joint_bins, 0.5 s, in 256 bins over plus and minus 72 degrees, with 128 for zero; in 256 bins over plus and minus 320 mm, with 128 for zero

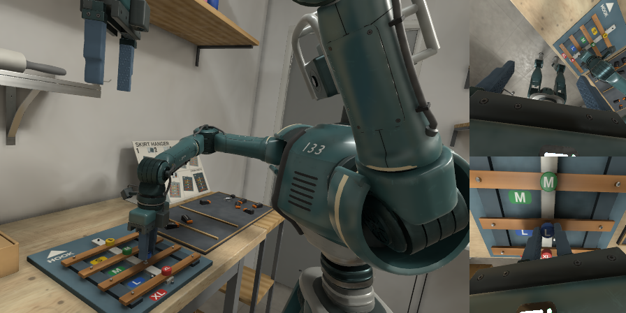R joints 90 33 -102 103 -93 78 91, 436 -111 62, 0 0 -100, -34 -94 0, 23. L joints 147 12 -129 62 -32 101 -144, 467 112 454, 0 0 -100, 0 -100 0, 110. Torso joints 461. Base. Camera 317 542 425, -11 -98 -15, -99 9 13

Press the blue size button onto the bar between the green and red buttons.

123 127 126 125 124 124 127 31 127 128 128 127 128 128 128 255 128 128 128 128
